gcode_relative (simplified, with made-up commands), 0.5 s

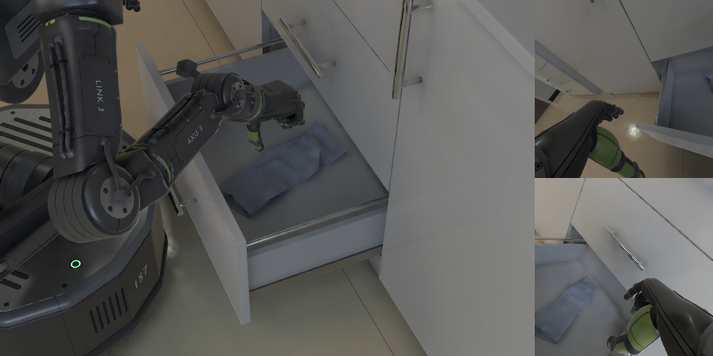R 233 -414 370, 16 -6 -99, 92 -36 17, 48, tips 15 4 124, 15 89 125, 7 44 74, -10 40 66, -22 39 59. L 358 -34 394, 0 0 -100, -100 0 0, 96, tips 15 12 123, 21 -106 124, 4 -106 125, -13 -107 122, -28 -104 102. Camera -762 -859 1420, 62 29 -73, 41 -91 -2

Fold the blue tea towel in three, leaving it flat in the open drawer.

M2
